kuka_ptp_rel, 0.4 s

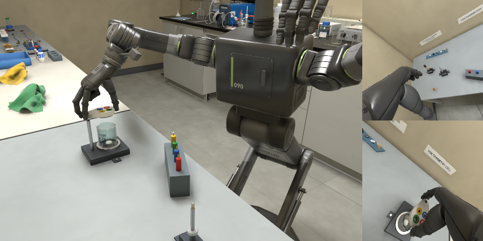R joints 118 58 -98 114 -111 84 -106, 508 -271 150, 0 1 -100, 95 -31 0, 84, tips 16 -2 125, 23 94 127, 6 101 125, -10 43 56, -22 41 51. L joints 141 49 -80 97 98 -106 49, 417 236 408, 0 0 -100, -100 0 0, 96, tips 15 12 123, 21 -106 124, 4 -106 125, -13 -107 122, -28 -104 102. Torso joints 224. Base. Camera 1008 434 504, -71 -57 -42, -62 78 -1

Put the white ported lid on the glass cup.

R: PTP_REL {A1 -0.31, A2 0.95, A3 -0.10, A4 0.07, A5 -0.45, A6 -0.21, A7 -0.19}
R: GRIP(69.2)
R: SET_thumb({thumb_x -0.9, thumb_y -0.2, thumb_z 0.8})
